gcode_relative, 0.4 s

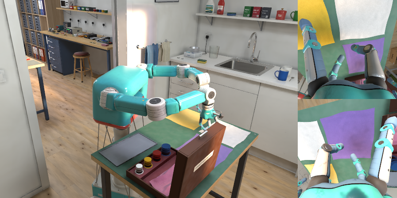R 608 -172 163, 16 4 -99, -96 -21 -16, 28, tips 0 -21 124, 94 0 111, 0 20 123, -97 0 108. L 562 43 165, 16 4 -99, 96 21 17, 28, tips 0 21 123, 92 0 112, 0 -20 123, -96 0 109. Base. Camera 635 -1375 847, -28 87 -41, 95 31 2

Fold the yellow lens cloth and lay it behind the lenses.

T1 G91 G1 X-43.1 Y53.4 Z-7.9 A0.0 B2.1 C-7.4 S48.7
T1 M100 (thumb) 0.0 -3.5 0.0
T1 M100 (middle) 0.0 3.5 0.0
T2 G91 G1 X-14.6 Y61.2 Z-8.7 A0.1 B2.2 C-7.3 S48.3
T2 M100 (thumb) 0.0 3.1 0.0
T2 M100 (middle) 0.0 -3.0 0.0
M100 (base) 2.1 0.0 0.0
